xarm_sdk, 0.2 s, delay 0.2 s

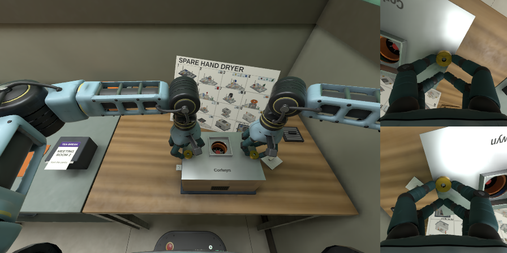R 389 -211 960, 0 0 -100, 18 98 0, 25, tips 19 -21 131, 19 20 131, -19 6 126, -19 -7 126. L 387 15 959, -1 0 -100, -38 92 0, 25, tips 19 21 130, 19 -20 131, -19 -6 126, -19 7 127. Base. Camera 130 -1 1394, 63 1 -78, 1 -100 0
right.set_servo_cartesian([389.3, -210.6, 960.0, -179.8, 0.1, 169.4])
right.set_gripper_position(187)
right.move_thumb(18.9, -20.7, 130.5)
right.move_index(18.6, 20.0, 131.3)
right.move_middle(-18.6, 6.3, 126.2)
right.move_ring(-18.6, -7.0, 126.3)
left.set_servo_cartesian([387.0, 14.9, 959.3, 179.8, -0.3, -157.6])
left.set_gripper_position(188)
left.move_thumb(18.6, 20.9, 129.8)
left.move_index(18.6, -20.0, 131.1)
left.move_middle(-18.6, -5.8, 126.2)
left.move_ring(-18.6, 7.4, 126.6)
base.move(0.0, 0.0, 0.0)

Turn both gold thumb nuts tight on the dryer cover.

right.set_servo_cartesian([384.3, -193.4, 961.0, -179.9, -0.3, 226.4])
right.set_gripper_position(287)
right.move_thumb(19.1, -27.5, 130.5)
right.move_index(18.6, 26.5, 130.4)
right.move_middle(-18.6, 23.4, 130.4)
right.move_ring(-18.6, -22.6, 130.4)
left.set_servo_cartesian([373.3, 25.7, 959.7, 179.5, -0.2, -100.7])
left.set_gripper_position(282)
left.move_thumb(18.6, 27.4, 131.0)
left.move_index(18.6, -25.0, 131.1)
left.move_middle(-18.6, -23.6, 130.4)
left.move_ring(-18.6, 23.5, 130.7)
